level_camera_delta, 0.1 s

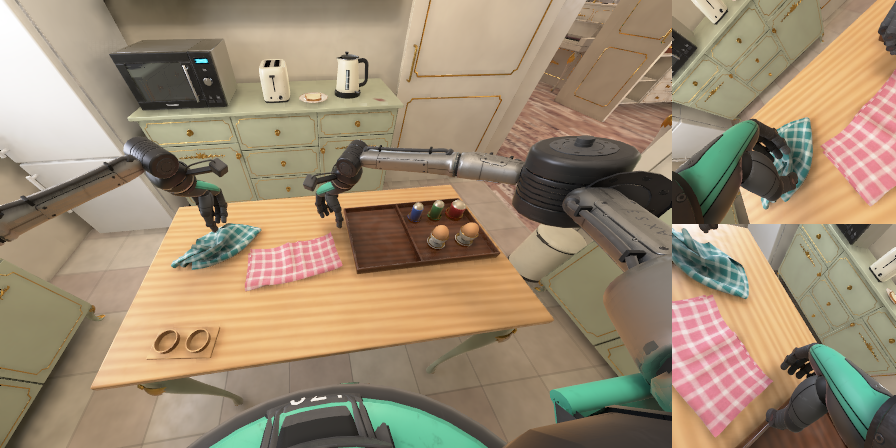R -13 469 452, 11 97 -22, -58 24 78, 62, tips 15 8 124, 21 85 125, 4 85 125, -12 85 122, -28 87 110. L -305 427 396, 2 96 -28, 4 -28 -96, 29, tips 15 -25 124, 21 -68 125, 4 -69 125, -12 -68 121, -28 -70 109. Base. Head -8 46. Camera 566, 0 74 68, 100 0 0

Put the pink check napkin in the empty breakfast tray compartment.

R500491493505483505501t500500500i499500500m500500500r500500500l500501499 L464492481515507499499t500500500i500500500m500500500r500500500l500500500 B500500500
